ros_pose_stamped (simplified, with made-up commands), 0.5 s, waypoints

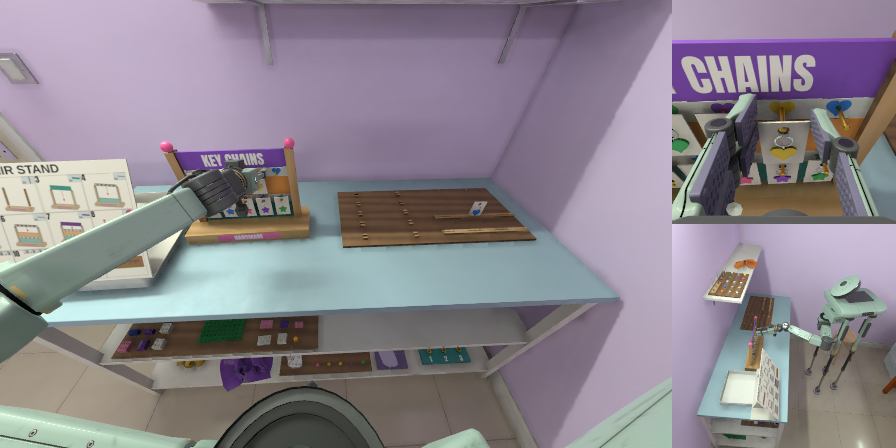R 855 -13 236, 89 -30 -35, -32 -95 0, 45. Base. Head -21 42. Camera 235 -30 551, 70 -27 -66, -35 -94 0
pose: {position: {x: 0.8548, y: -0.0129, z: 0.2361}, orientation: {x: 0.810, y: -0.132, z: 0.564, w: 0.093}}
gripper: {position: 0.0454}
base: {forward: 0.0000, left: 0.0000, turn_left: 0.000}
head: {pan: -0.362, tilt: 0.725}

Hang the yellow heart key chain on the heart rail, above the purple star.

pose: {position: {x: 0.8594, y: -0.0133, z: 0.2333}, orientation: {x: 0.810, y: -0.130, z: 0.565, w: 0.091}}
gripper: {position: 0.0604}
base: {forward: -0.0001, left: -0.0001, turn_left: 0.000}
head: {pan: -0.360, tilt: 0.725}
